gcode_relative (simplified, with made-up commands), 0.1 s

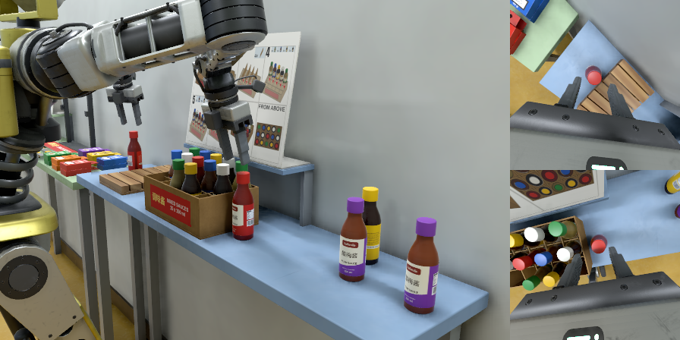R 377 -227 187, 26 0 -97, 0 -100 0, 50. L 448 470 186, 23 13 -97, 49 -87 0, 50. Base. Camera -213 -1031 390, 61 76 -23, 78 -62 0

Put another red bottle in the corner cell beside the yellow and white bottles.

T1 G91 G1 X0.6 Y-0.2 Z0.2
